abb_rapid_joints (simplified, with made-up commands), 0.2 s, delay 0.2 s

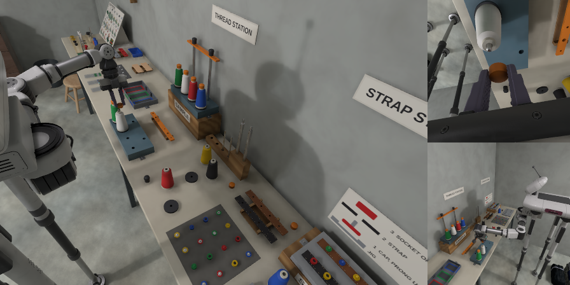R joints -103 97 85 84 64 101 -76, 527 424 200, 1 -34 -94, 100 2 0, 24. Torso joints 662. Base. Camera 345 -571 830, 45 60 -67, 84 -54 8
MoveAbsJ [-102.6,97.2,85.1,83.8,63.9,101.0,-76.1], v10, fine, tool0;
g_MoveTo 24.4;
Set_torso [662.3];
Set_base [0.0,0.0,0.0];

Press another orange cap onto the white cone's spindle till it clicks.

MoveAbsJ [-103.5,97.6,86.2,83.9,63.7,100.8,-73.3], v30, fine, tool0;
g_MoveTo 0.0;
Set_torso [663.1];
Set_base [-0.1,0.0,0.0];
